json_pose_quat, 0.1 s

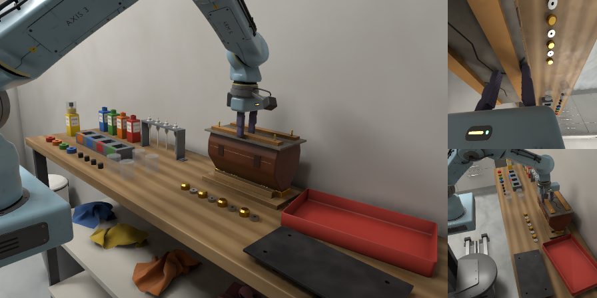R 583 -173 171, 0 0 -100, -100 -1 0, 36. Base. Camera -27 -654 350, 72 63 -28, 67 -74 5
{"arm": {"position": [0.583, -0.173, 0.171], "rotation": [0.000, -0.710, 0.704, 0.001], "gripper": 0.036}, "base": [0.000, 0.000, 0.000]}

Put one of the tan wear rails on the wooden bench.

{"arm": {"position": [0.584, -0.174, 0.171], "rotation": [0.001, -0.709, 0.705, 0.001], "gripper": 0.000}}
